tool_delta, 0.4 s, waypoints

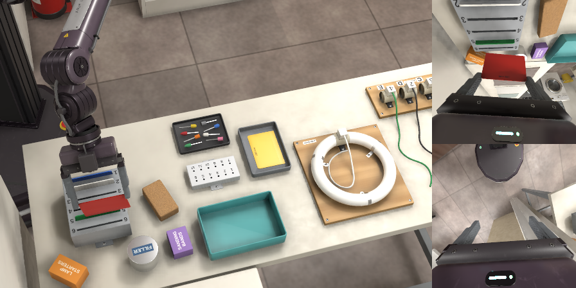R -703 1132 912, 0 100 0, 100 0 -9, 110. L -217 1228 663, 20 79 -58, 98 -11 19, 99. Base. Camera 1395, 2 84 55, 100 -2 0

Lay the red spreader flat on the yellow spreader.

R500500500 L528581484486522550491 B500500500
